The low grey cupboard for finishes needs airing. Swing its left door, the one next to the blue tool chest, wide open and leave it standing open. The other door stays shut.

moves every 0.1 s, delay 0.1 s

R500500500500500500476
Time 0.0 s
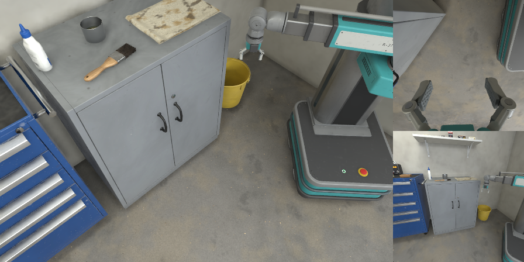C555 R556710492499600500600501494070e581662486

R489500493505497503500
R471498482514493508500
R460495476520491511500
R458491477521491512500
R459488478520490512500
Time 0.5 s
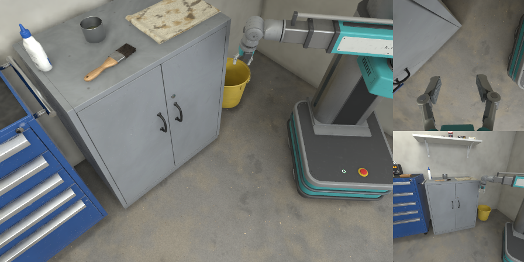C555 R541708483483596524599515508046e575662469

R460485479520489512500
R461481479520489512500
R461479478520489512500
R461476477520489512500
R462474476520488511500
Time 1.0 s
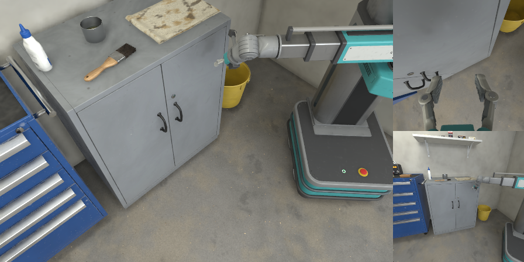C555 R522699472459577548590527533046e568662451

R464472474520488511500
R465470472520488511500
R466469470520488511500
R467468468520487510500
R468468465520487510500
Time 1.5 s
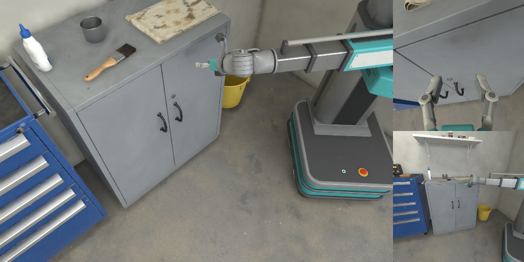C555 R501682454431542559571525565046e560662429

R470467463520487510500
R472467460521488509500
R474468459521488509500
R478471461519488508500
R483476466516490506500
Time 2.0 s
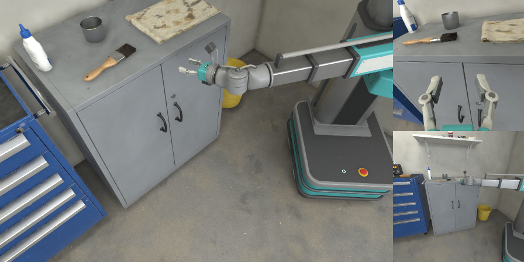C555 R488667434415511552552509585046e554662416

R489485478511494504500
R496493491
hold
hold
hold
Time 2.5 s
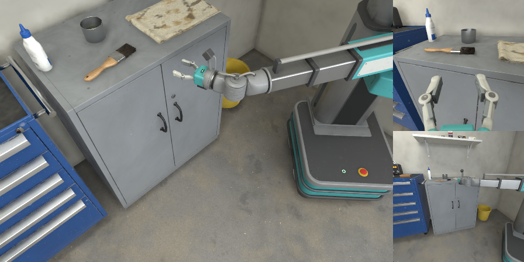C555 R484662426411500546546500589046e552662410

hold
hold
R500500501
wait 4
R500503500e500503501
R500507500e500507501
R499510500e500511501
R500513500e500514501
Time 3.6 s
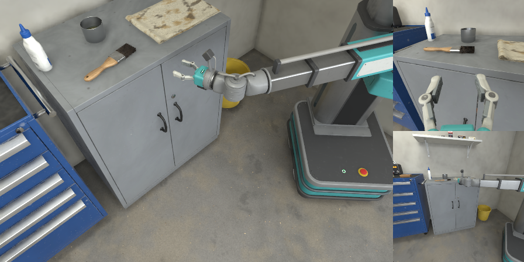C555 R484663426411500546546500589046e552663410

R500517500e500517501
R500520500e500520501
R500523500e500521500
R500525500e500522501
R500527500e500522500
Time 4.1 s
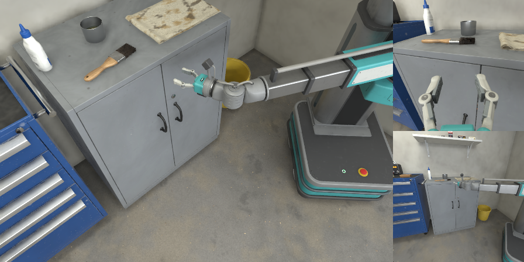C555 R484674426411501546546500589046e552675411

R500527500e500522500
R500525500e500522500
R500524500e500522500
R500525500e500522500
R500524500e500522500
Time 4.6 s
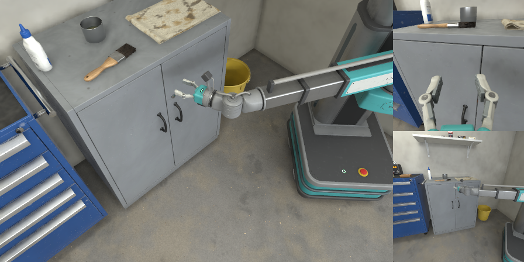C555 R484686426411502546546500589046e552685411

R500524500e500522500
R500524500e500522500
R500524500e500522500
R500524500e500522500
R500525500e501522500
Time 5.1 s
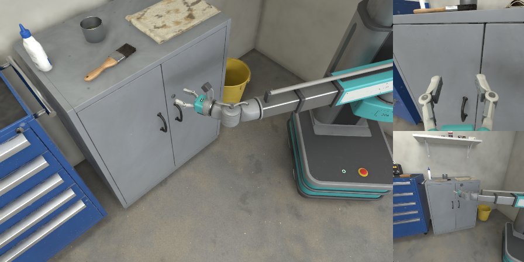C555 R484700426411502546546500589046e552700411

R500525500e501522500
R500525500e501522500
R500525500e501522500
R500524500e501522500
R500524500e501522500
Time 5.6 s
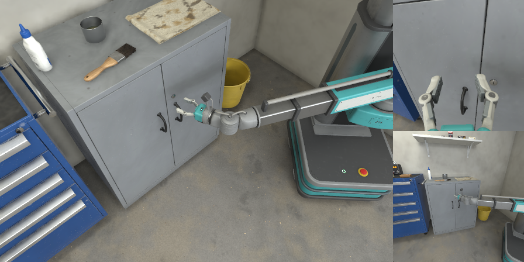C555 R484711426411502546546500589046e552710411

R500524500e501522500
R500525500e501522500
R500525500e501522500
R500524500e501522500
R500524500e501522500
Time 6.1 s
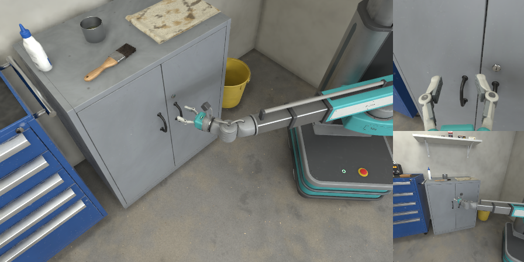C555 R484724426411502546546500589046e552723411

R500525500e501522500
R500524500e501522500
R500524500e501522500
R500524500e501522500
R500525500e501522500
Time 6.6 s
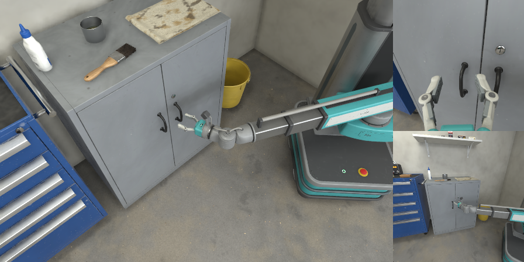C555 R484736426411502546546500589046e552735411

R500525500e501522500
R500524500e501522500
R500524500e501522500
R500524500e501522500
R500522500e501522500
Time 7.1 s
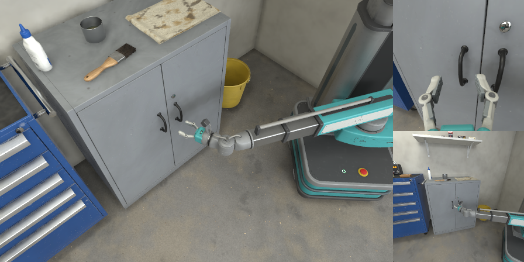C555 R484750426411502546546500589046e552750411

R500519500e501522500
R500515500e501517500
R500510500e501511500
R500506500e501507500
R500503500e501504500
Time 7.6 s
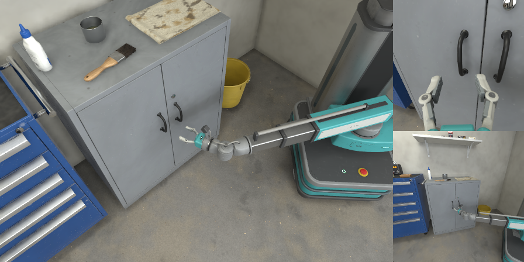C555 R484758426411500546546500589046e552758411

hold
hold
R486500508
R471500517
R465500520
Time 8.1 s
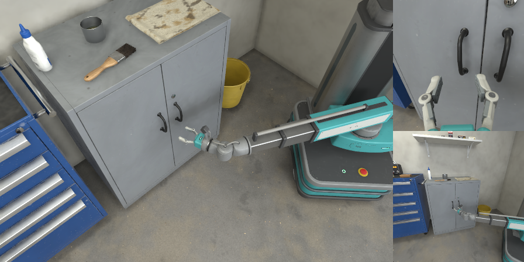C555 R482758427411500546546500589046e550758412

R466500519
R470500516
R476500514500501500460
R484500509500500500460
R490500505500500500460
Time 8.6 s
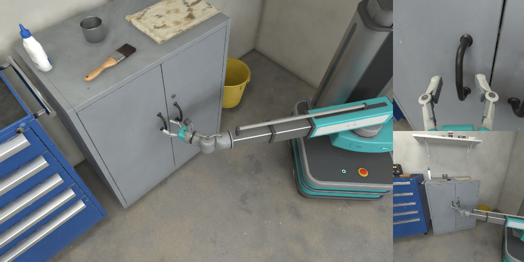C555 R463759437411500546546500589045e531758420

R496499503500500500460
R499500501500500500463
hold
hold
hold
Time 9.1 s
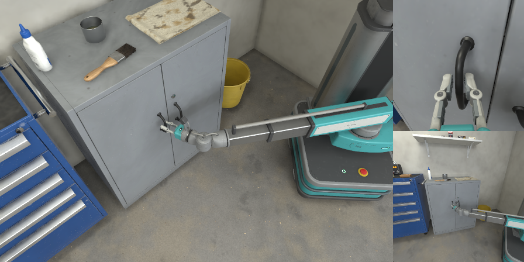C555 R462759438411501546546500589012e530758420

hold
R502499497
R504499493
R508499487501500500500
R512499480
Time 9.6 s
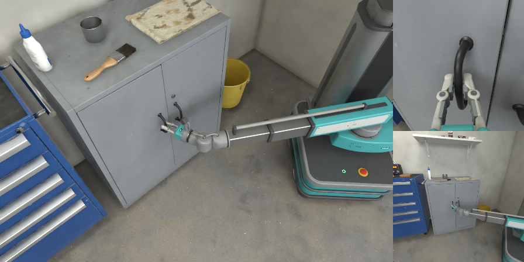C555 R463759437412500547547501588011e531758418

R516500470502501499500
R518500461502501499500
R518500454502501499500
R516500450502501499500
R513500447502502499500
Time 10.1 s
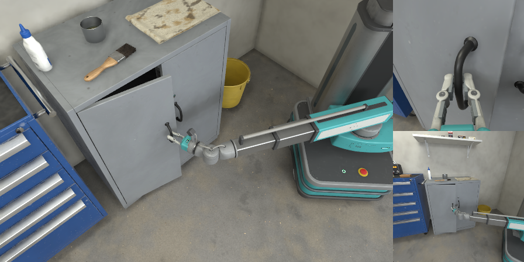C555 R471759421413500550550501587011e537758404

R509500446501502499500
R505500446501502499500
R501500446501502499500
R497500446
R493500447501501499500
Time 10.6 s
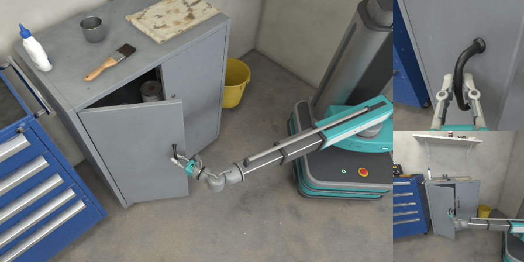C555 R475759392416500554554502584012e539758377

R489500448501502499500
R485500449502502499500
R482500452501502499500
R479500456501502499500
R477500459
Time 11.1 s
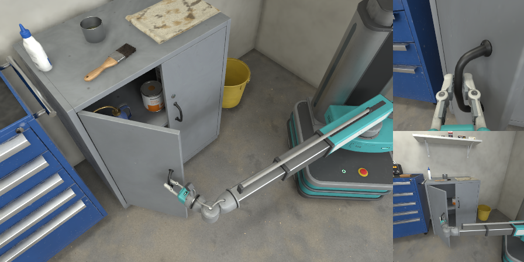C555 R469758364419500558558502581012e530758349

R475500461501501499500
R474500464501502499500
R472500467
R471501470501501498500
R471501472501501498500
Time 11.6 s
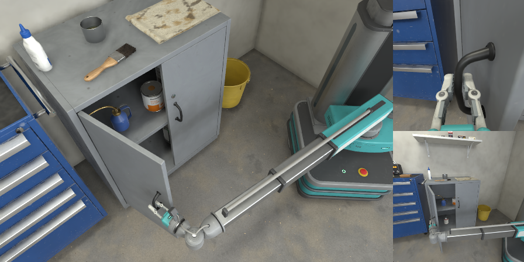C555 R455758343421500561561502579012e515758327

R473501476501501499500
R477501481501501499500
R482501487
R487501491
R492501494501500499500
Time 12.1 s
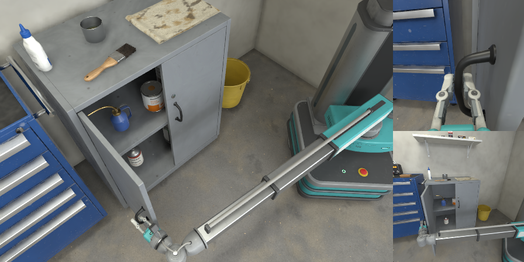C555 R441758332423500564564501577012e500758314

R495501497
R498501498
hold
hold
R501501499501499498514
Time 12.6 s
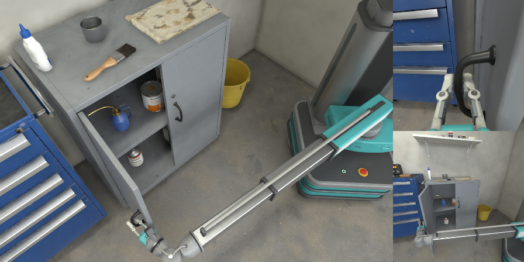C555 R439758330423499564564502577012e497759312

hold
R502500498
R503500497
R510500487
R519500477
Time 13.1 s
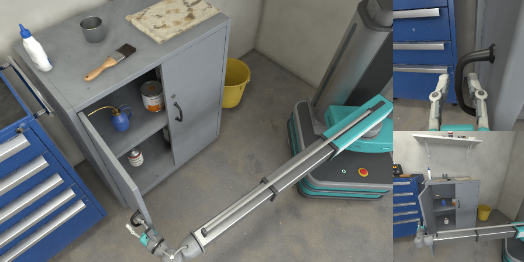C555 R439759329423500564564500577026e498759312

R526500468
R530499463499500500540
R534499464500501500540
R535500467500500500540
R531501474500500500540
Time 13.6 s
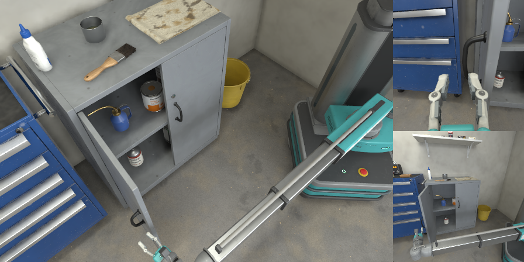C555 R454758312423500564564500577030e512758297

R526500482
R515500490
hold
hold
hold
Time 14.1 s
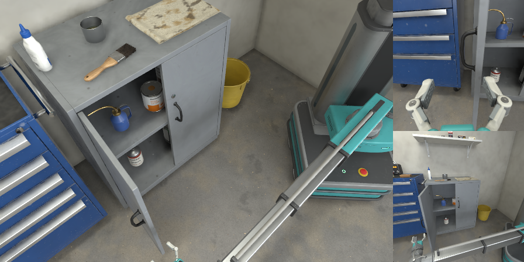C555 R465759304423500564564500577069e522758289

hold
hold
hold
hold
hold
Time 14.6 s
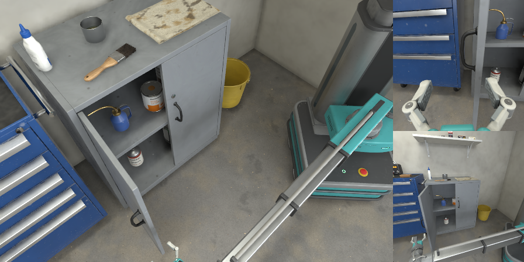C555 R465759304423500564564500577070e522758289

hold
hold
hold
hold
hold
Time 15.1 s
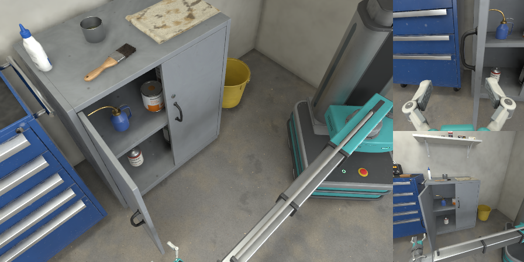C555 R465759304423500564564500577070e522758289

done
